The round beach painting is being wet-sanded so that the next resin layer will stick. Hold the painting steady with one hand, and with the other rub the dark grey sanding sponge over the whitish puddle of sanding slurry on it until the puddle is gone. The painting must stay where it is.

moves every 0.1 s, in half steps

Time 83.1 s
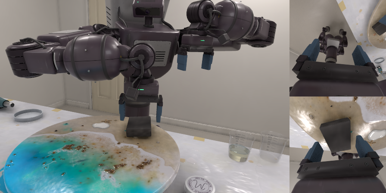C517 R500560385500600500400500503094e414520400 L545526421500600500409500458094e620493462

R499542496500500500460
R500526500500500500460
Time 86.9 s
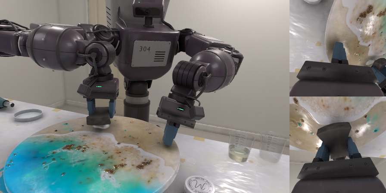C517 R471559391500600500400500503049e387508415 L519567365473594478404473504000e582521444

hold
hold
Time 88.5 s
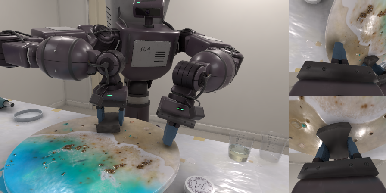C517 R478565392500600500400500502050e393515411 L519567365473594478404473504000e582521444

R456506532
R436506516
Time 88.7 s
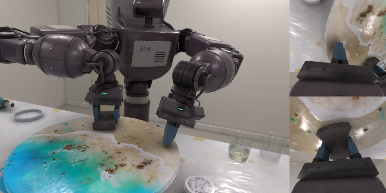C517 R472565395500600500400500503050e389513414 L519567365473594478404473504000e582521444

R432506493500500500500
R444506473
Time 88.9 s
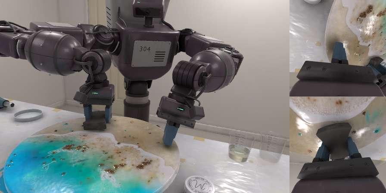C517 R466565394500600500400500502050e384508418 L519567365473594478404473504000e582521444

R477506461
R511506458
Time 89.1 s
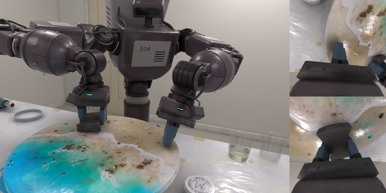C517 R464565390500600500400500503050e383506420 L519567365473594478404473504000e582521444

R544506466
R564506482
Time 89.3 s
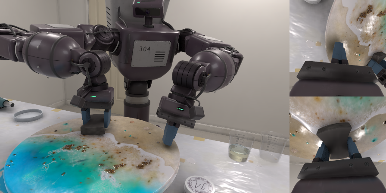C517 R470565387499600500400499503050e386510416 L519567365473594478404474504000e582521444

R567506505
R554506525
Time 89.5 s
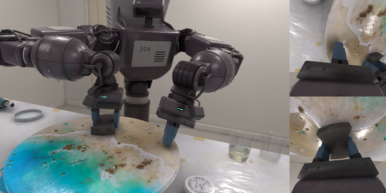C517 R476565388499600500400499502050e392515412 L519567365473594478404474504000e582521444

R523506537
R489506542
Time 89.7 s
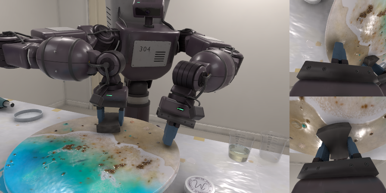C517 R478565392500600499400500502050e393516411 L519567365473594478404473504000e582521444

R456506532
R434506517
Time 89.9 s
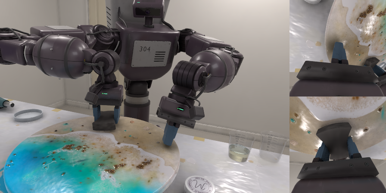C517 R472565395500600499400500502050e389513414 L519567365473594478404473504000e582521444

R432506493
R444500475
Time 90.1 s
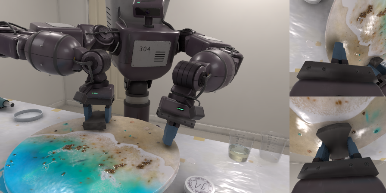C517 R466565394500600500400500502050e384508419 L519567365473594478404473504000e582521444

R472474473
R500446482
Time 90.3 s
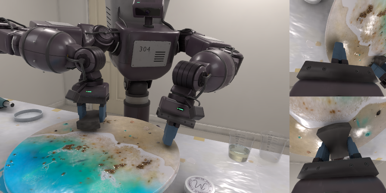C517 R464561391500600500400500502050e382505420 L519567365473594478404474504000e582521444

R514442484 L502512500
R518456482
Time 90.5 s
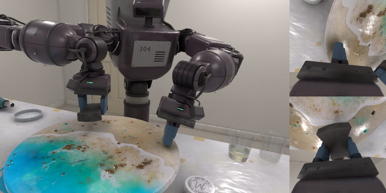C517 R465555390500600500400500502049e383503420 L519567365473594478404473504000e582521444

R512478486 L500512500
hold
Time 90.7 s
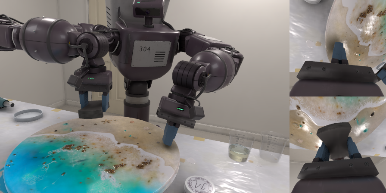C517 R466553389500600500400500502049e384504418 L519567365473594478404473504000e582521444

hold
hold
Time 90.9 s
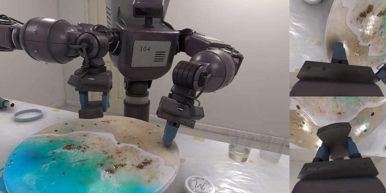C517 R466553389500600500400500502049e384504418 L519567365473594478404474504000e582521444

R520500497 L506490501
R542500495 L513468504
